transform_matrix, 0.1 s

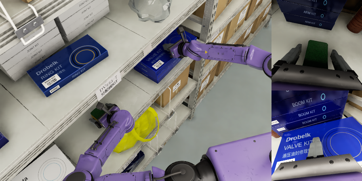R 769 80 1010, 76 41 -50, 47 -88 0, 0. L 527 467 922, 66 47 -58, 59 -81 0, 94. Camera -91 356 1900, 58 -6 -81, -22 -97 -8
right matrix: 0.439 0.471 0.765 0.769 0.237 -0.882 0.407 0.080 0.867 0.002 -0.499 1.010; gripper: 0.000
left matrix: 0.471 0.585 0.660 0.527 0.344 -0.811 0.473 0.467 0.812 0.004 -0.584 0.922; gripper: 0.094

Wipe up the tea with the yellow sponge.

right matrix: 0.448 0.472 0.759 0.768 0.241 -0.882 0.406 0.080 0.861 0.001 -0.509 1.004
left matrix: 0.472 0.585 0.660 0.528 0.344 -0.811 0.473 0.467 0.812 0.004 -0.584 0.922
